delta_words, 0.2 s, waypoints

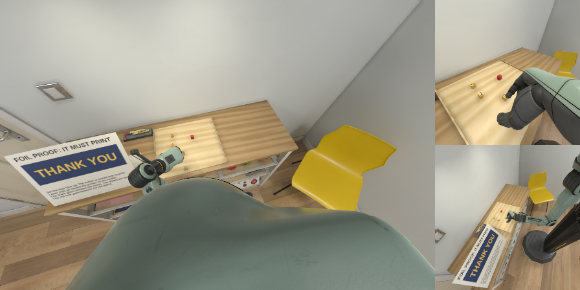R -243 690 355, -30 88 38, 79 1 61, 27, tips 20 24 149, 20 88 150, 8 52 90, -13 48 80. Base. Camera 791, 0 85 52, 100 0 0

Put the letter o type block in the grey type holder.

R right 20 down 9 near 15 tipaway 2 cw 9 tipleft 1 close 1t500500500i500500500m500500500r500500500 B500500500
